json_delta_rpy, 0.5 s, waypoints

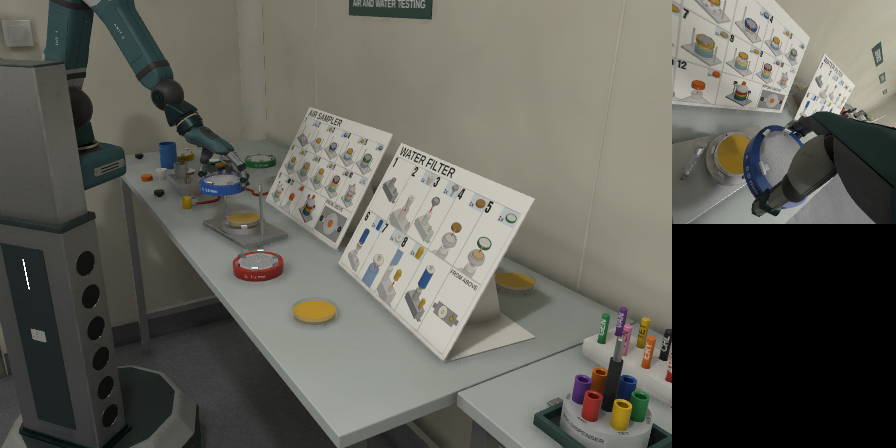R 66 -431 993, 0 -4 -100, -2 -100 4, 96, tips 15 -6 124, 21 113 119, 4 113 121. Base. Camera -1136 -1173 1412, 88 32 -36, 35 -94 0

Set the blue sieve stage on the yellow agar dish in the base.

{"arm": {"position": {"x": -11.9, "y": 1.2, "z": -64.5}, "rotation": {"roll": -0.1, "pitch": 0.1, "yaw": -1.3}, "grip": 0.93, "thumb": {"thumb_x": 0.1, "thumb_y": 21.4, "thumb_z": 2.2}, "index": {"index_x": -0.8, "index_y": -13.4, "index_z": 4.0}, "middle": {"middle_x": 0.3, "middle_y": -10.1, "middle_z": 1.8}}, "base": {"forward": -0.2, "left": 0.0, "turn_left": 0.0}}
